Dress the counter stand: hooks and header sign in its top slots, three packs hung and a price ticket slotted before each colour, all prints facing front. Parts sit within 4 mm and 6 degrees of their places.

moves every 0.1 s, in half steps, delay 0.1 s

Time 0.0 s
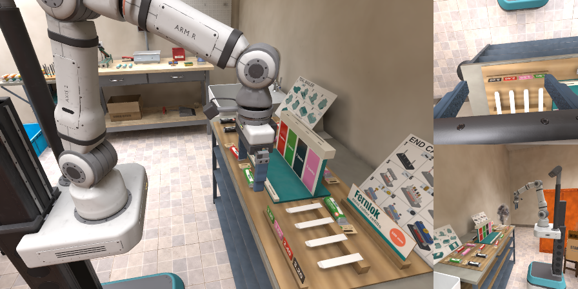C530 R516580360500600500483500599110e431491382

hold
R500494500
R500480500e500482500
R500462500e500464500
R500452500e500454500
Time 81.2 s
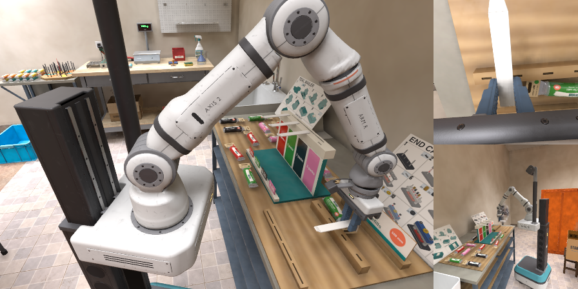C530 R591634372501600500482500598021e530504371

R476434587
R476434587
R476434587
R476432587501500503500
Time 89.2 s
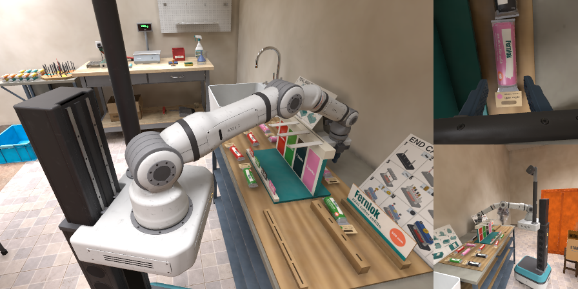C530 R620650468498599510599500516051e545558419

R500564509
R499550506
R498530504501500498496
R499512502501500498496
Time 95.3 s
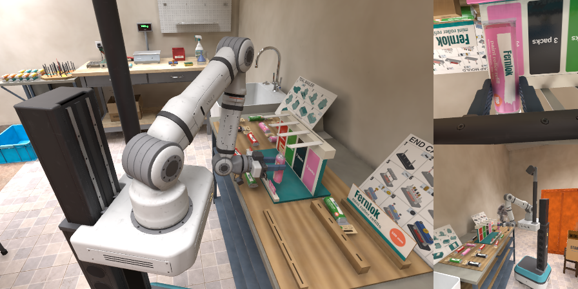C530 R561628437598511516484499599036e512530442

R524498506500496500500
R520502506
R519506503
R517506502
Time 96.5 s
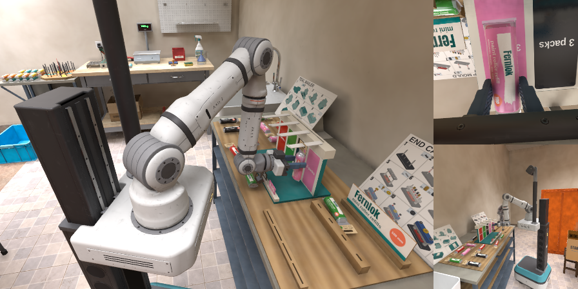C530 R582629442598510518482499598036e523529431

R527498505
R514500503
hold
R500502500
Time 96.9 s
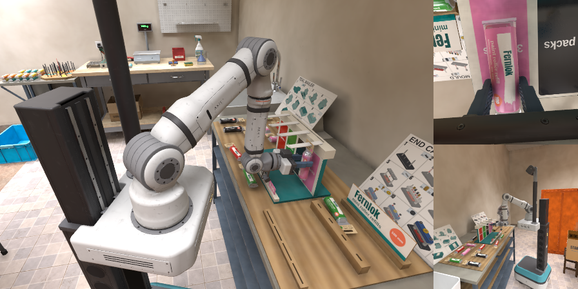C530 R587629443598511518482499598036e525529429

hold
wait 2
R500500500500500500518
hold
hold
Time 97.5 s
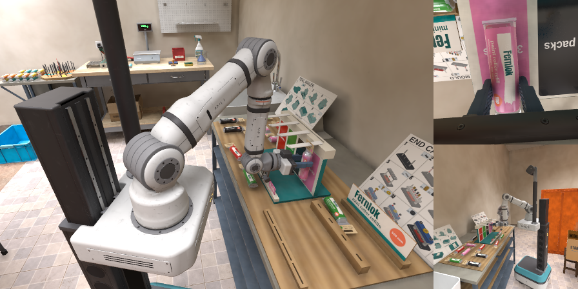C530 R587629443598511518482499598038e526529429

hold
hold
hold
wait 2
R476498494500502500500
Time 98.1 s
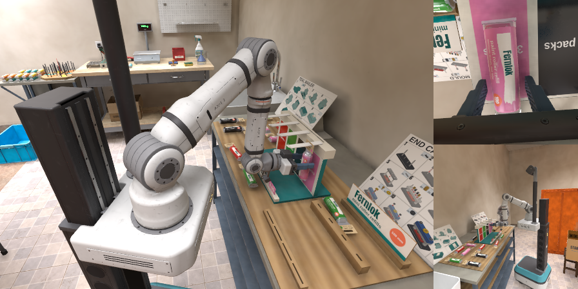C530 R587629443598511518482499598054e526529429

R449496489500506500500
R421496482500510500500
R403496477502512501466
R402496475503512506500
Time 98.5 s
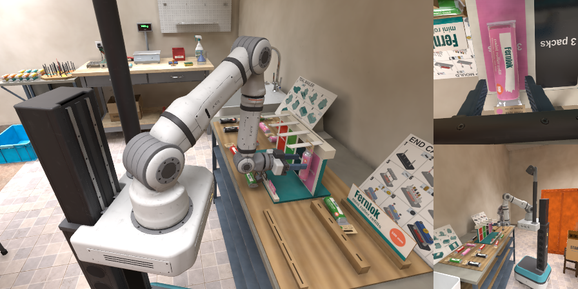C530 R578628441598511515485499599054e521529433

R414498474509512514500
R444502474515512522500
R472504476522510527500
R492504477522508530500
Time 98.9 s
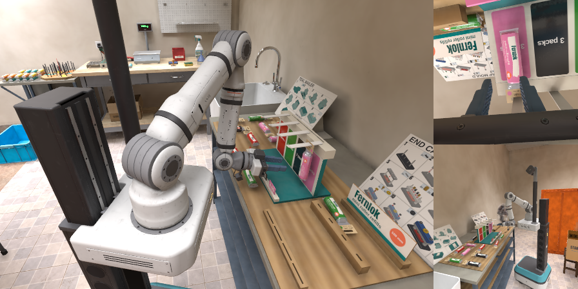C530 R560628435598519508494492600035e508524440

R500506479522508530500
R501506482525510529500
R502506483525512529500
R502504483523512528500
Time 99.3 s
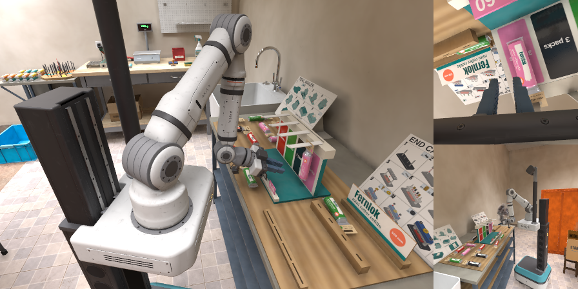C530 R559630431592539507504475597020e508514431

R502504483523512528500
R501504482522512530500
R501504480522514530500
R503502481523516528500
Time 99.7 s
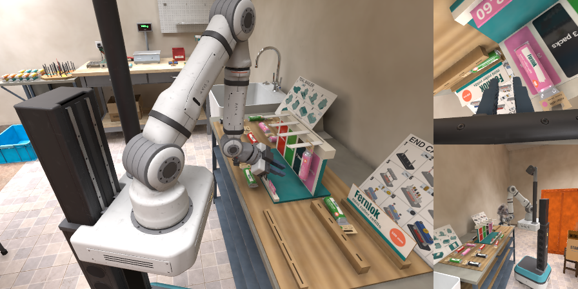C530 R559631428583556507519461590020e508505420

R505502482522516527500
R508502481522516527500
R508504481522516527500
R512504482519518528500
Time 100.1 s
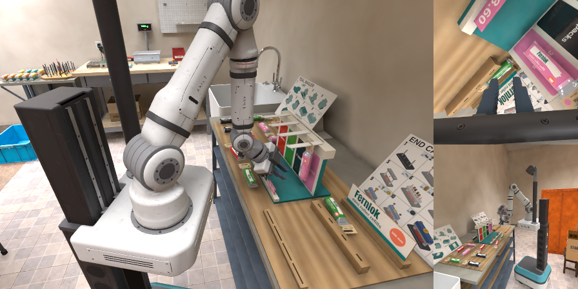C530 R560631424571570508538452579020e507498409

R516502483519518528500
R520500484519520528500
R523500483518520530500
R532502483516520529500
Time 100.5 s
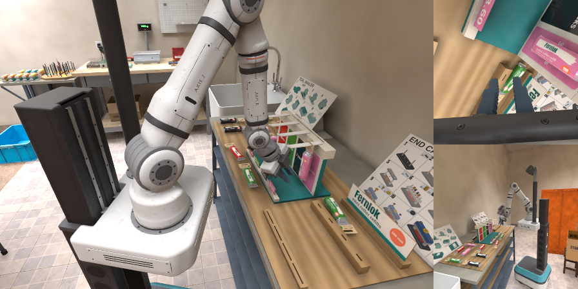C530 R564632420556582511558452566020e508494400

R542502486514520528500
R558500486513520530500
R572498489513522530500
R588500488512522529500
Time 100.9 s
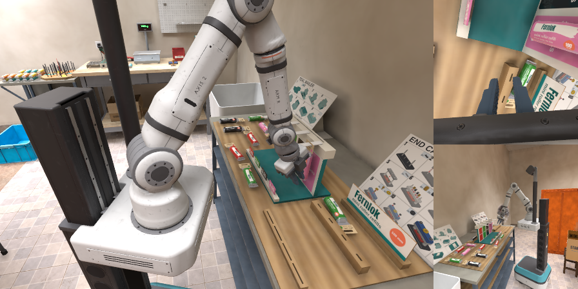C530 R572632417539591513576460551020e513494392

R599502490507520529500
R606500489503518529500
R607498487499518527500
R605498486494518524500
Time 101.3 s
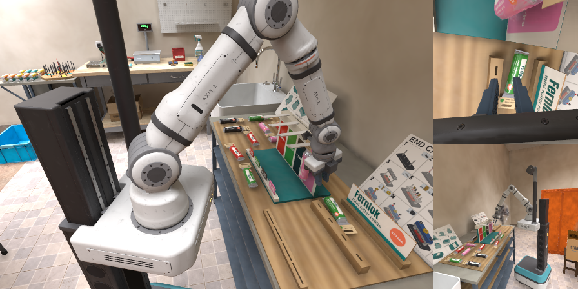C530 R593632414521597515590475536020e524502389

R605498486490518522500
R605500486487518520500
R601504486486516517500
R574518490487512511500
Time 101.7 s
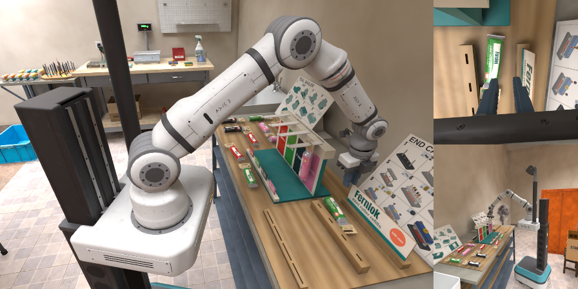C530 R615632411505600507597493524020e539517389

R544528494493508505500
R519520499
hold
hold
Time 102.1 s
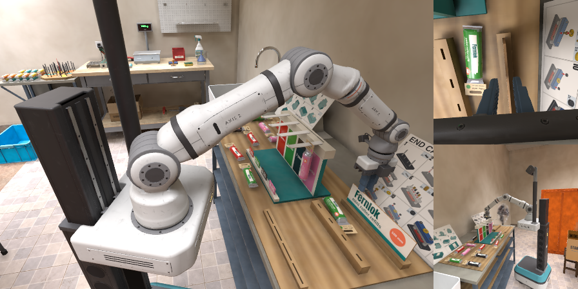C530 R626636409499600500598501518020e547531390

hold
hold
R500500500
R500508500
R498520499
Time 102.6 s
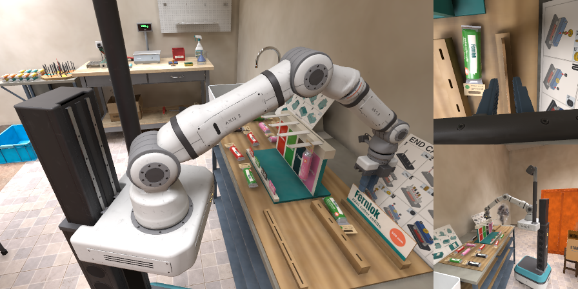C530 R626636409500600501598500518020e547531390

R498532499
R498540499
R498540499498500499500
R498534499
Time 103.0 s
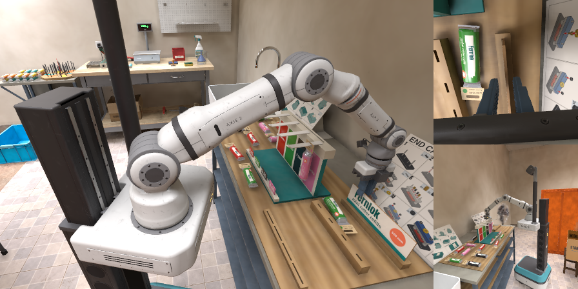C530 R626642409500600501598500518020e549534390

R498524499
R500512500
hold
R500500500
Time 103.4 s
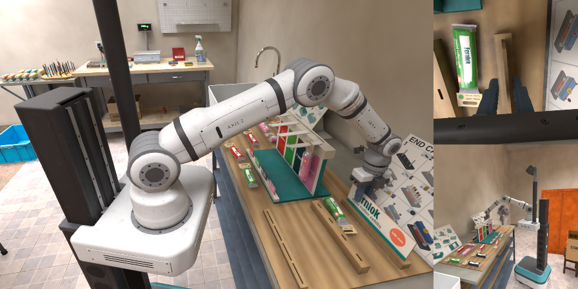C530 R625648409500600500598500518020e550537391

R500500500500500500480
hold
hold
hold
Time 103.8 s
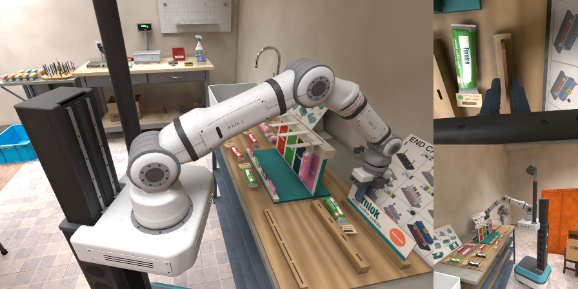C530 R626648409500600500598500518010e550537391

hold
hold
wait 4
R498476499
R499452502
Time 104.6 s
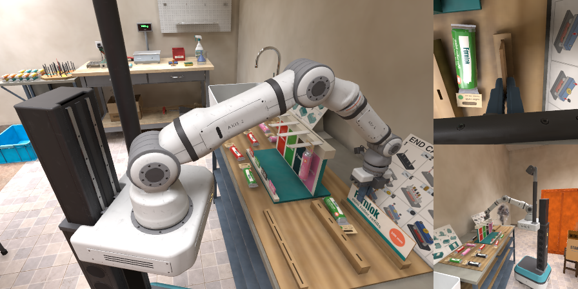C530 R626648409500600500598500518003e550537391

R494430515
R487424532
R480426558
R474434577
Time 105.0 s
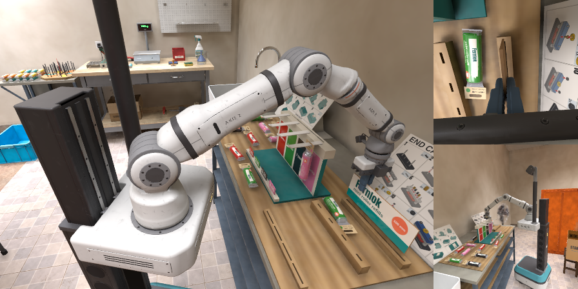C530 R624635412500600500598500518003e546530392

R471442587
R471444587
R471444587
R471444587
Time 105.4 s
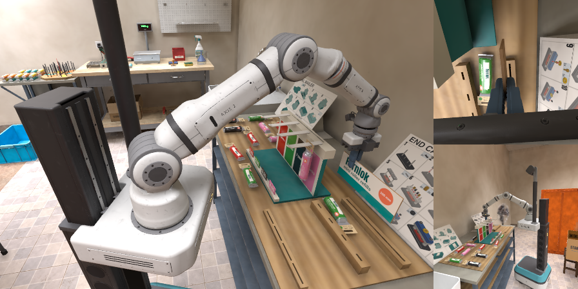C530 R619622429500600500598500518003e540523399

R470444589
R471444587
R471446587
R471446587
